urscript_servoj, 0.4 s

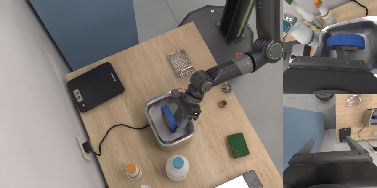R joints 119 -6 6 26 -116 32, 612 73 523, 0 0 -100, 0 100 0, 110. L joints 14 51 84 -155 58 -7, 595 610 148, 64 38 -66, 0 -87 -50, 40. Torso joints 860. Camera 776 901 1480, -8 -33 -94, -92 40 -6
servoj([2.0770, -0.1111, 0.0972, 0.4561, -2.0171, 0.5525]) # right
rq_move(0) # right
servoj([0.2357, 0.8988, 1.4697, -2.7061, 1.0040, -0.1195]) # left
rq_move(162) # left
set_torso([0.860])

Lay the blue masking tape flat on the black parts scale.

servoj([2.0773, -0.1110, 0.0962, 0.4561, -2.0166, 0.5522]) # right
servoj([0.2359, 0.9001, 1.4713, -2.7051, 1.0058, -0.1187]) # left
rq_move(255) # left
